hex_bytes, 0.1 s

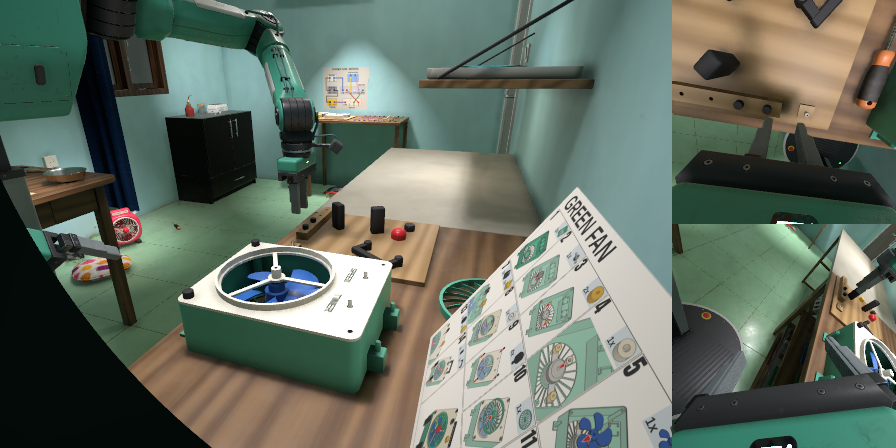R -397 290 512, 28 57 77, 78 -61 17, 110. L -89 290 845, 0 100 0, -33 0 -94, 32. Base. Camera 1153, 0 37 93, 100 1 0

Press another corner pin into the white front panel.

8008008008008008000007FF6D1838800800800B51800800800
